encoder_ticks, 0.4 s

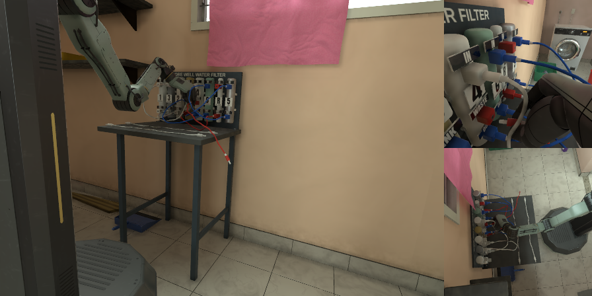R joints -2 37 92 -44 -101 94, 763 -125 869, 54 -10 -84, -17 -98 0, 0, tips 17 44 148, 22 70 150, 8 54 76, -14 51 67. Torso joints 455. Base. Camera -565 -648 887, 95 23 -20, 24 -97 5
2024,2469,3091,1550,903,3115,0,17,44,148,22,70,150,8,54,76,-14,51,67,455,0,0,2048

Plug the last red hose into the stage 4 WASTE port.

2025,2470,3088,1551,906,3118,0,21,63,141,25,53,144,8,54,76,-14,51,68,455,0,0,2048
